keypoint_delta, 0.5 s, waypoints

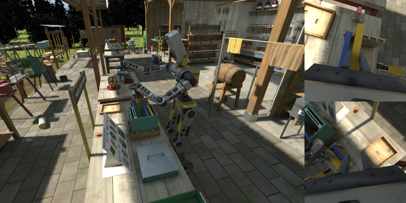R -331 543 1500, -12 87 -47, -96 1 26, 32. L -173 694 1441, -15 82 56, 97 0 25, 21. Base. Camera 901, -1 46 89, 100 1 0

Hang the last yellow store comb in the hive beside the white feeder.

R500500500 L499405491479499496520499507 B500500500
